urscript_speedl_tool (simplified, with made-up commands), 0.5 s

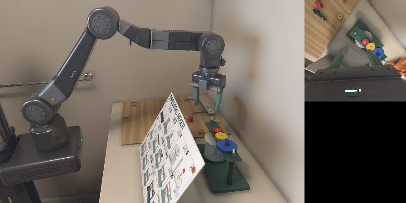R 185 392 741, 0 100 -1, 79 0 -62, 75. Base. Camera 632, -2 44 90, 100 5 0

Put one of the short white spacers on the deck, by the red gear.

speedl(in_tool([0.058, -0.224, 0.005, 0.00, 0.01, 0.12]), a=5)
rq_move(164)
set_base([0.000, 0.000, 0.000])
